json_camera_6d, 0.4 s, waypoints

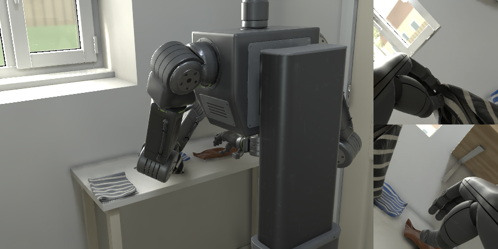R 124 90 1552, -42 53 73, -46 -82 33, 24, tips 13 21 105, 18 57 106, 3 57 105, -11 58 102, -23 60 92. L -90 -6 1497, -38 63 67, 54 74 -40, 0, tips 13 -37 103, 17 -49 105, 3 -48 106, -11 -42 102, -23 -44 92. Base. Camera 1420, -3 -96 -29
{"right": {"position": [0.124, 0.090, 1.552], "rotation": [-0.778, 0.202, -0.595, -0.463, -0.825, 0.326], "gripper": 0.024, "thumb": [0.013, 0.021, 0.105], "index": [0.018, 0.057, 0.106], "middle": [0.003, 0.057, 0.105], "ring": [-0.011, 0.058, 0.102], "little": [-0.023, 0.060, 0.092]}, "left": {"position": [-0.090, -0.006, 1.497], "rotation": [0.754, -0.210, 0.622, 0.536, 0.744, -0.399], "gripper": 0.000, "thumb": [0.013, -0.037, 0.103], "index": [0.017, -0.049, 0.105], "middle": [0.003, -0.048, 0.106], "ring": [-0.011, -0.042, 0.102], "little": [-0.023, -0.044, 0.092]}, "base": [0.000, 0.000, 0.000]}

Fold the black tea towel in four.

{"right": {"position": [0.129, 0.103, 1.542], "rotation": [-0.744, 0.214, -0.633, -0.471, -0.840, 0.270], "gripper": 0.023, "thumb": [0.012, 0.021, 0.105], "index": [0.018, 0.058, 0.106], "middle": [0.003, 0.058, 0.105], "ring": [-0.011, 0.058, 0.102], "little": [-0.023, 0.060, 0.092]}, "left": {"position": [-0.056, 0.024, 1.493], "rotation": [0.739, -0.215, 0.638, 0.574, 0.697, -0.430], "gripper": 0.000, "thumb": [0.015, -0.051, 0.096], "index": [0.017, -0.038, 0.101], "middle": [0.003, -0.041, 0.103], "ring": [-0.011, -0.042, 0.102], "little": [-0.023, -0.045, 0.092]}, "base": [0.000, 0.000, 0.000]}
